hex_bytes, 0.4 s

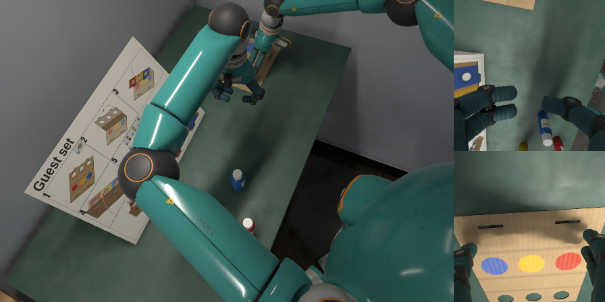R 32 800 682, -20 98 7, -45 -2 -89, 126, tips 0 -75 146, 12 74 147, -12 74 147. L -30 657 445, 0 100 0, 94 0 -34, 26, tips 0 22 130, 12 -21 130, -12 -21 130. Base. Camera 828, -8 90 42, 100 8 0

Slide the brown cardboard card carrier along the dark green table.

81080184C800800800000800800800800800800800800800800800800800800800CA0800800800800800800800800800800800800
